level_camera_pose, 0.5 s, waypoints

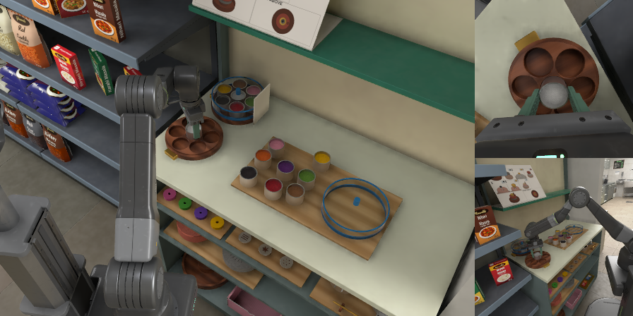R -157 1149 1132, 0 100 1, -39 0 92, 55. Base. Camera 1200, 0 75 66, 100 0 0
R461787533500600501461500592055 B500500500

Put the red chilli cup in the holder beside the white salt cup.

R461786533500600501461500592070
